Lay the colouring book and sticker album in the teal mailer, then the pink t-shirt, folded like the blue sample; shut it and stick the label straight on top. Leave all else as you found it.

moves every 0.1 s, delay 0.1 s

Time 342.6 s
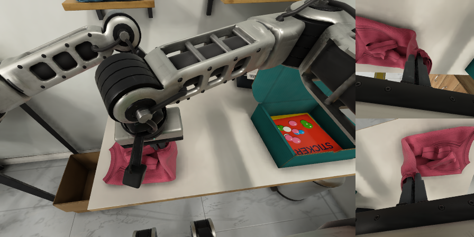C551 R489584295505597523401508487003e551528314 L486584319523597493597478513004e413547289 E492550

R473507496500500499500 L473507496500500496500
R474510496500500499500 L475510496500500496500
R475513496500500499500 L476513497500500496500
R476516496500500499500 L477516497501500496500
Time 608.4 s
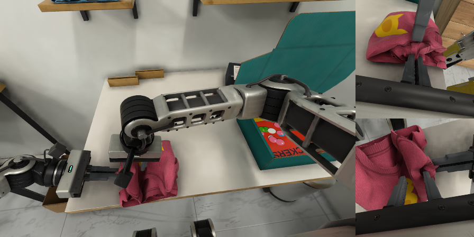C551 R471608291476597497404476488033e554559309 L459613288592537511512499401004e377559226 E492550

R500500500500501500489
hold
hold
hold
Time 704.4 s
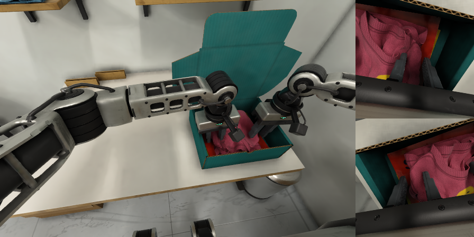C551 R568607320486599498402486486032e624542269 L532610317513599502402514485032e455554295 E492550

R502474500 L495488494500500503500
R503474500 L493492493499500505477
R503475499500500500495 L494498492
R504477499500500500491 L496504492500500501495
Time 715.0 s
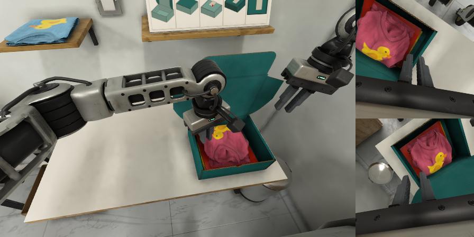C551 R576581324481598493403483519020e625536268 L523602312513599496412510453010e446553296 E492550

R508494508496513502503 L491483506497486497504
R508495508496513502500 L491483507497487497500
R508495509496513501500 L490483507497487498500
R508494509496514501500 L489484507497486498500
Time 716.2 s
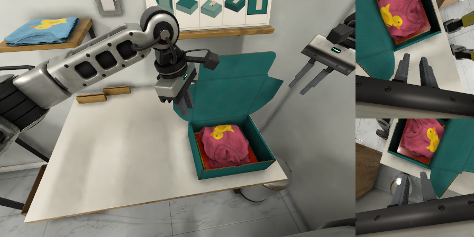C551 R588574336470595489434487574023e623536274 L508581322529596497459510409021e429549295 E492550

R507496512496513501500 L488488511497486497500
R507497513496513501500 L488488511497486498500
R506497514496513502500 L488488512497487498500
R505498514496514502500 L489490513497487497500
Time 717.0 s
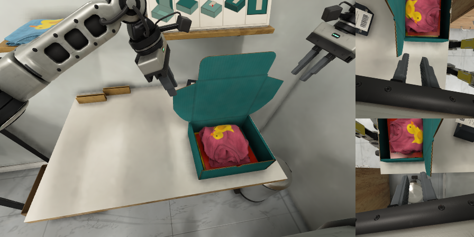C551 R593571349462592492469496595023e617537283 L498572333538593502499503400024e422546293 E492550

R500504517498508500500 L497503517499492498500
R500504514498507501500 L498504516499493499500
R500503511499505500500 L498504513499495499500
R500502506500503500500 L499502507
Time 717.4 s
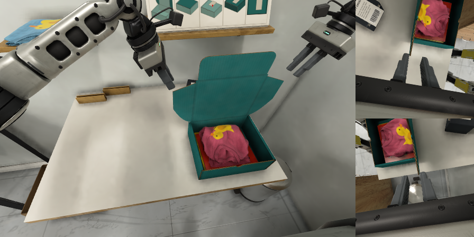C551 R593573356460591493482500598023e612537289 L497573341540592505513500401024e423546293 E492550

R499500501500501500500 L499501502500499500500
R500500499 L500500500
hold
hold
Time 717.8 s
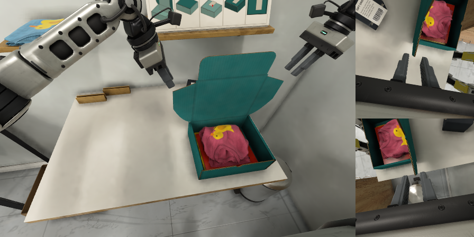C551 R593573357460591494484500599023e611537290 L496573343540591506515500401024e424546294 E492550

hold
R498503500 L501503499
R497507500 L503506499500500500497
R496510499 L505510500
R494513499500500500497 L506513501
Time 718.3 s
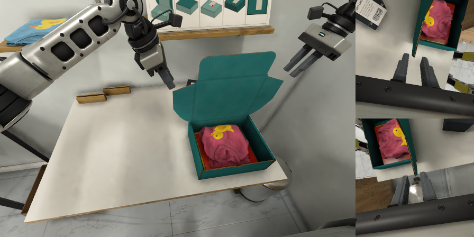C551 R592575357460591494484500599023e611537290 L497575343540591506515500401022e424546294 E492550

R493515499 L507515501
R493515499 L507516501501500500497
R494514499500500500497 L506514501
R495512499 L505512500500500499497
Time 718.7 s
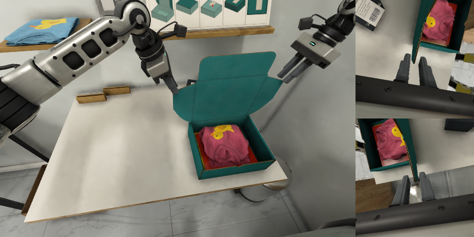C551 R589581357460591494484500599020e612540289 L500581343540591506515500401018e426549293 E492550

R496509499500500500497 L504510500
R497506500 L503507501500500500500
R499504500
L500501500
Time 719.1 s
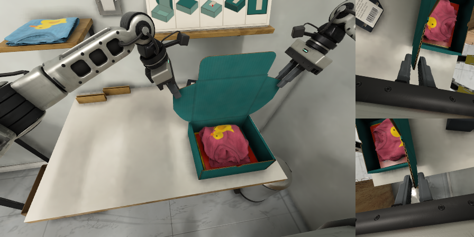C551 R588585356460591494484500599014e612542288 L502585343541591506515500401015e427551293 E492550

R500500500
R500499500500500500497 L500500500500500500497
R500499500500500500496
R500500500500500500497
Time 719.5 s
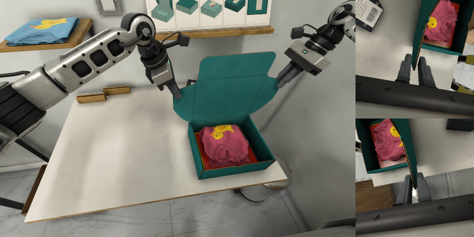C551 R587586356460591494484500599011e612542288 L502585343540591506515500401015e427551293 E492550

L500500500500500500497
R500500500500500500497
L500500500500500500497
hold
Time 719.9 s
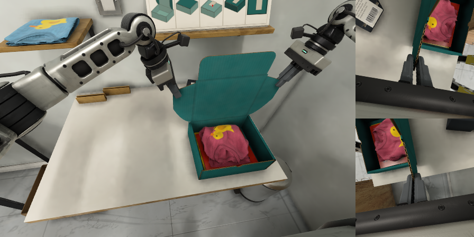C551 R587586356460591494484500599002e612542288 L502585343540591506515500401008e427551293 E492550

hold
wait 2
L500500500500500500496
hold
hold
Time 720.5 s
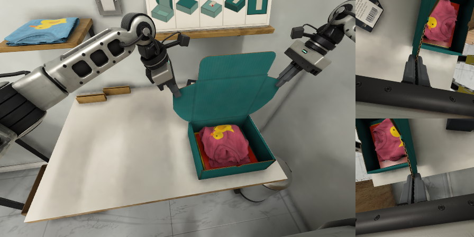C551 R587586356460591494485500599002e612542288 L502585343540591506515500401002e427551293 E492550

L500500500500500500508
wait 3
L500500500500500500508
hold
hold
R500500499500503500500 L500500499500497500500
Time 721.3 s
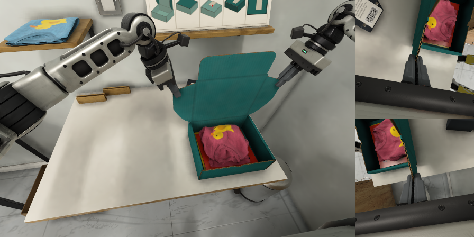C551 R587586356460591494485500599002e612542288 L502585343540591506515500401003e427551293 E492550

R500500497500506500500 L500500497500493500500
R500500495500509500500 L501500496501491500500
R500500494500511500500 L501500495500489500500
R499500494500513500500 L502500494500487500500
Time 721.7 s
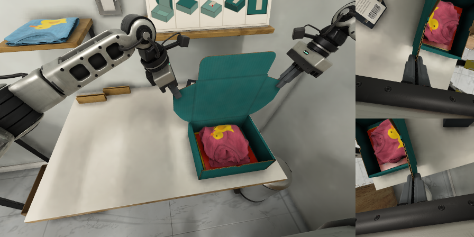C551 R588586355459591498495500600002e615542285 L502585342539591511525500403003e426552293 E492550

R499500493500515500500 L502500494500485500500
R499500492499516500500 L503500493500484500500
R498500492499516500500 L504500493500484500500
R498500493500516500500 L504500494500484500500e503505499
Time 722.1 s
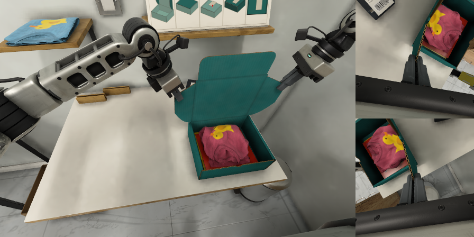C551 R587586352460591507518500598002e620541278 L503585339536591520547501412003e424553292 E492550

R497500493500516500500 L505500494500484500500
R497500493499516500500 L505500494500484500500
R497500493499516500500 L506500494500484500500
R496500493500516500500 L506500495499484500500
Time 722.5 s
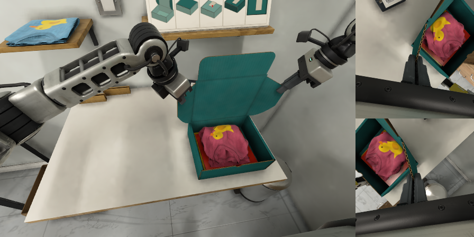C551 R586586348464591518544500590002e625538269 L505586336530591529569500428003e426555292 E492550

R496500493500516500500 L506500495500484500500
R496500493499515500500 L507500495500484500500
R495500494499515500500 L507500496500484500500
R495500494500516500500 L507501496500484500500
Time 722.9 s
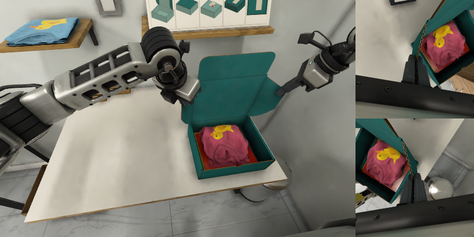C551 R585586346468591526562500578002e627536265 L508586334523591534583500444003e429556292 E492550

R494500494500516500500 L507501496500484500500
R494500495499516500500 L508501497499484500500
R494500496499516501500 L508500498499484500500
R494500496500516501500 L508501498500485500500
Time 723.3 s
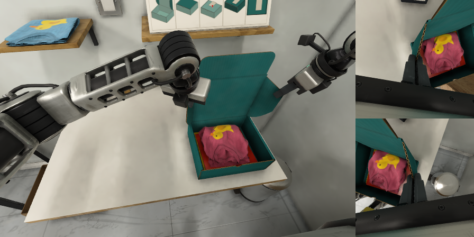C551 R582586343476591533580500560002e628535261 L511586333514591539594500467003e435556294 E492550

R493500496500516500500 L508501498500485500500
R493500497499515500500 L508501498500484500500e517495503
R493500497499515501500 L508501499499484500500e515490504
R493500497500516500500 L508501500499485500500e515485505
